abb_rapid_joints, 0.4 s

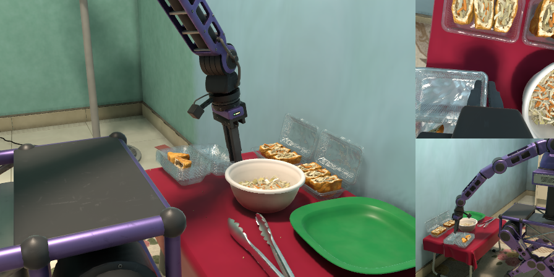R joints -29 107 -5 32 -1 31 27, 591 270 48, 19 1 -98, 8 -100 1, 12. Torso joints 6. Camera 161 -570 434, 37 87 -33, 92 -39 -1
MoveAbsJ [-28.6,107.1,-4.7,32.4,-1.4,30.5,27.1], vmax, fine, tool0;
g_MoveTo 11.5;
Set_torso [6.0];

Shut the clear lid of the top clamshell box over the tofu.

MoveAbsJ [-28.9,107.4,-5.0,32.0,-1.5,31.0,27.5], vmax, fine, tool0;
g_MoveTo 6.9;
